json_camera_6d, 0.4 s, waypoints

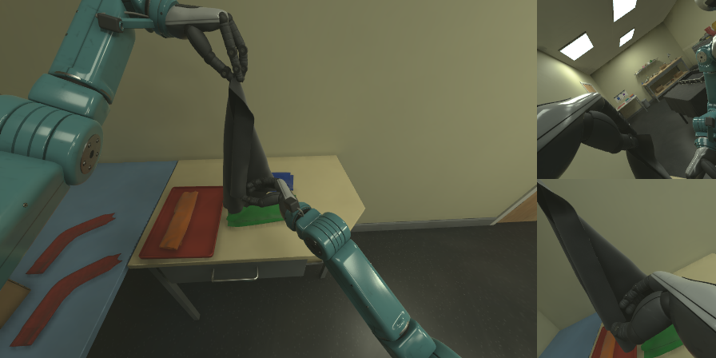R -50 35 509, -93 3 35, 26 -63 73, 26, tips 15 26 124, 21 67 125, 4 68 125. L -60 -194 368, 49 74 45, -86 36 35, 0, tips 14 -39 125, 19 -51 126, 4 -49 126. Base. Head 0 41. Camera 1448, 0 -75 -66
{"right": {"position": [-0.050, 0.035, 0.509], "rotation": [-0.247, -0.773, -0.585, 0.256, -0.634, 0.730], "gripper": 0.026, "thumb": [0.015, 0.026, 0.124], "index": [0.021, 0.067, 0.125], "middle": [0.004, 0.068, 0.125]}, "left": {"position": [-0.060, -0.194, 0.368], "rotation": [-0.103, 0.565, -0.819, -0.865, 0.356, 0.354], "gripper": 0.000, "thumb": [0.014, -0.039, 0.125], "index": [0.019, -0.051, 0.126], "middle": [0.004, -0.049, 0.126]}, "base": [0.000, 0.000, 0.000], "head": [0.000, 0.720]}

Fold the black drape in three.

{"right": {"position": [-0.050, 0.035, 0.509], "rotation": [-0.247, -0.773, -0.585, 0.256, -0.634, 0.730], "gripper": 0.026, "thumb": [0.015, 0.026, 0.124], "index": [0.021, 0.067, 0.125], "middle": [0.004, 0.068, 0.125]}, "left": {"position": [-0.060, -0.194, 0.368], "rotation": [-0.104, 0.565, -0.819, -0.865, 0.355, 0.355], "gripper": 0.000, "thumb": [0.017, -0.063, 0.116], "index": [0.019, -0.037, 0.120], "middle": [0.005, -0.041, 0.122]}, "base": [0.000, 0.000, 0.000], "head": [0.000, 0.719]}
